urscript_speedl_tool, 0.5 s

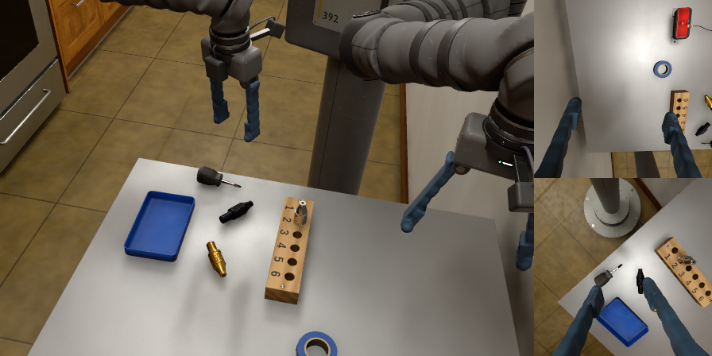R -17 579 775, 8 100 5, 74 -3 -67, 62. L 276 478 430, 0 100 0, -93 0 38, 124. Camera 759, 4 68 74, 100 -7 0

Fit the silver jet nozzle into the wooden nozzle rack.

speedl(in_tool([-0.006, 0.170, 0.059, -0.07, 0.16, 0.65]), a=5) # right
rq_move(138) # right
speedl(in_tool([0.000, 0.000, 0.000, 0.00, 0.00, 0.00]), a=5) # left
rq_move(0) # left
